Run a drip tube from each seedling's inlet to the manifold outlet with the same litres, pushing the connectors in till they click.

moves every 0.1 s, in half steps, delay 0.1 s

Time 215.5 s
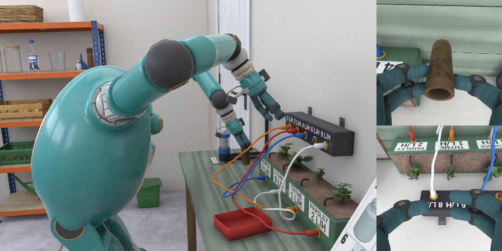C511 R558544486558582499491507599024t500479630i512520631m488521631e490505421 L554598595546589503492500600022t500522629i512481631m488485630e499514655

L428500417e536502449
L431502418t500495498e538506438
L431504422i500506497
L445510437
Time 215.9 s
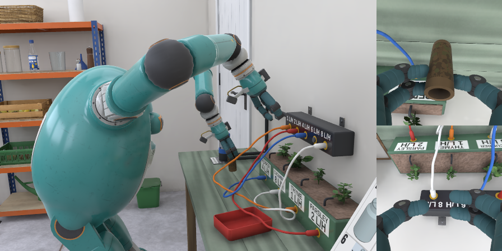C511 R558545486558582499491507599024t500479630i512520631m488521631e490505421 L539598577546589504492500600022t500522629i512481631m488485630e507513643

L462518455
L479532477
L493540491
L500534498
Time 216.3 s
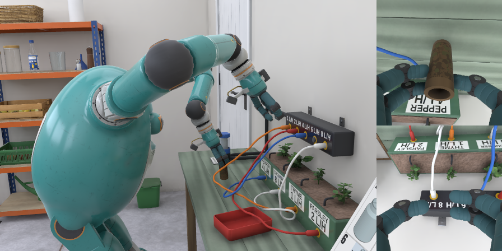C511 R558545486557582499491507599024t500479630i512520631m488521631e490505421 L532603568546589503492500600022t500522629i512481631m488485630e512518633

L500526500i500507497
L500516500
L500510500
hold
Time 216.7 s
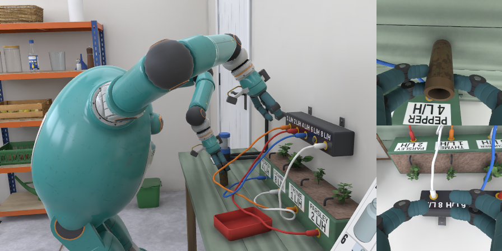C511 R558544486558582499491507599024t500479630i512520631m488521631e490505421 L532609568546589503493500600022t500522629i512481631m488485630e513523632

hold
Lt500496499i500505498
Lt500499500i500502499m500501500
Lt500501500i500499500m500499500
Lt500502500i500498500m500498500
Lt500503500i500497500m500496500
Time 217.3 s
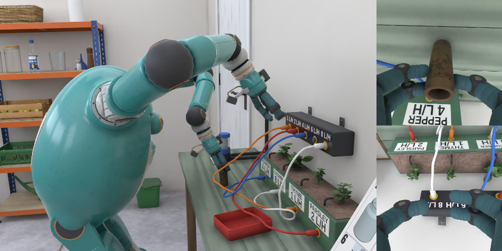C511 R558545486558582499491507599024t500479630i512520631m488521631e490505421 L532609568546589503493500600024t500523629i512480631m488485630e513523632

Lt500504500i500496500m500495500
Lt500511501i500489500m500485500
Lt500508501
Li500493499m500490500
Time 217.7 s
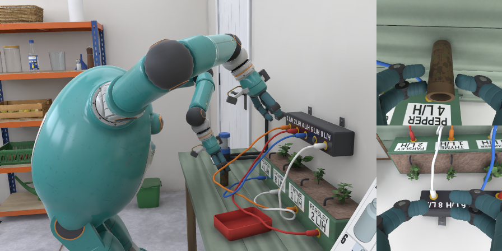C511 R558545486557582499491507599024t500479630i512520631m488521631e490505421 L532609568546589503493500600039t500531630i512473631m488475630e513523632

hold
Lt500500499
Lt500499499
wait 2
L500498500
L498490500
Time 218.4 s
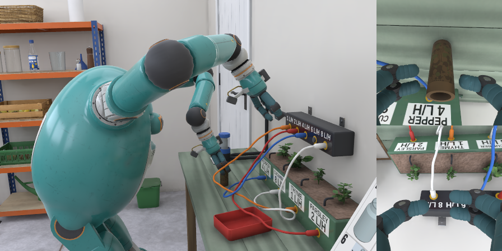C511 R558545486558582499491507599024t500479630i512520631m488521631e490505421 L532609568546589503493500600047t500533629i512468630m488469630e513523632

L496480501
L492462499
L488448500e492456503
L488438502
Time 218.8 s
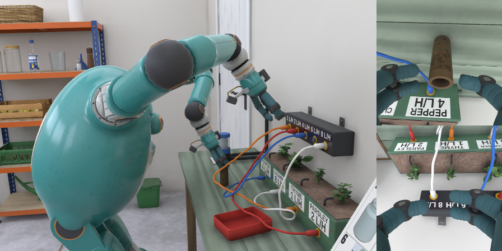C511 R558545486558582499491507599024t500479630i512520631m488521631e490505421 L531603568546589503492500600047t500533629i512468630m488469630e513520633

L488434504
L492434513500500500500
L499432526500500498500
L509430549497500494500
